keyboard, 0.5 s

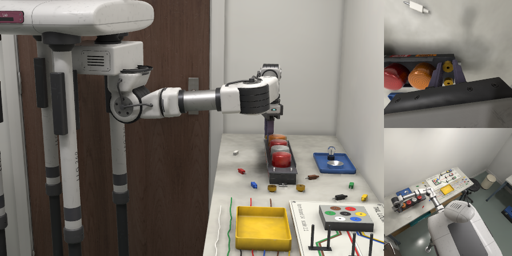R 271 475 1814, 0 100 -1, -11 1 99, 23. Base. Camera 1389, 0 24 97, 100 0 0

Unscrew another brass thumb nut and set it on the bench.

> a1 w1 q39 j1 z15
